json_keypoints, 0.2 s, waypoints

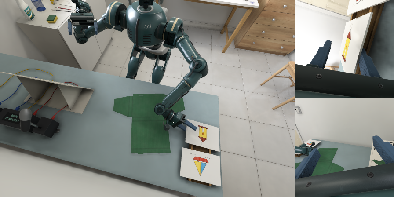R 412 -161 375, 78 62 -7, 63 -77 12, 110. L 532 531 67, 8 97 -25, 7 -25 -97, 55. Base. Camera 838 395 790, -46 -20 -87, -43 90 2
{"right": {"points": [318.4, -235.8, 383.8, 371.3, -111.0, 367.7, 452.7, -211.2, 383.2]}, "left": {"points": [522.8, 414.6, 96.9, 534.5, 521.3, 31.5, 529.6, 539.9, 103.4]}, "base": [0.0, 0.0, 0.000]}

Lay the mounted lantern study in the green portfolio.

{"right": {"points": [318.3, -235.8, 383.8, 371.2, -111.0, 367.7, 452.6, -211.2, 383.3]}, "left": {"points": [522.8, 415.4, 97.5, 532.7, 526.8, 50.8, 530.4, 535.6, 84.1]}, "base": [0.3, 0.1, 0.000]}
